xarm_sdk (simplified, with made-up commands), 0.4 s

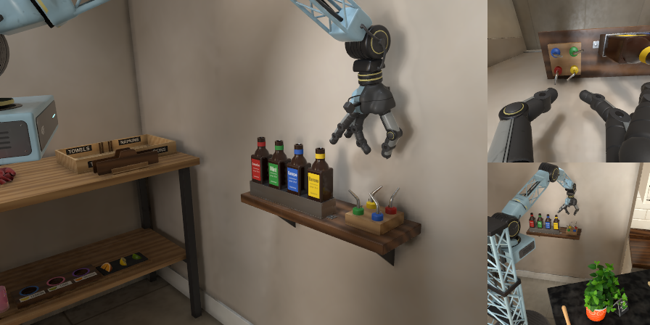R 960 73 1031, 15 4 -99, -26 97 0, 40, tips 0 -33 176, 30 125 157, 0 30 178, -30 125 157. Base. Camera 282 -869 1301, 30 92 -26, 95 -32 -5
arm.set_servo_cartesian([959.6, 73.0, 1030.8, -179.9, 9.1, -164.9])
arm.set_gripper_position(224)
arm.move_thumb(0.0, -32.9, 176.2)
arm.move_index(30.3, 124.8, 156.7)
arm.move_middle(0.0, 30.5, 178.2)
arm.move_ring(-30.3, 124.8, 156.7)
base.move(0.0, 0.0, 0.0)

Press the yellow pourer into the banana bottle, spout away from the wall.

arm.set_servo_cartesian([968.2, 78.3, 1008.5, -179.9, 9.1, -164.9])
arm.move_thumb(0.0, -33.1, 176.2)
arm.move_index(30.3, 124.3, 156.3)
arm.move_middle(0.0, 30.6, 178.1)
arm.move_ring(-30.3, 124.3, 156.3)
